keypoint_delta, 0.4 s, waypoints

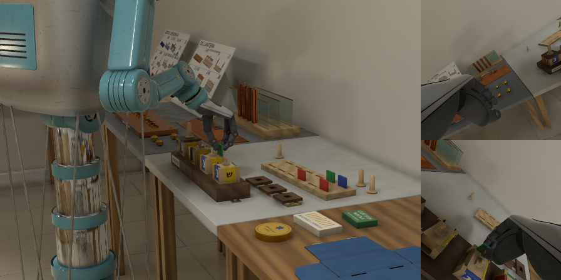R 13 449 1810, 4 100 2, 95 -4 30, 5, tips 16 36 124, 21 55 126, 5 56 125. L -373 336 2196, 12 99 -9, -85 5 -52, 12, tips 15 -33 124, 21 -60 126, 4 -61 125. Base. Camera 553, -1 23 97, 100 3 0

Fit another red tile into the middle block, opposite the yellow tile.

R520475495490500496510500504t500495500i500507500m500506500 L501500499503499503495500499t500501500i500499500m499501500 B500500500
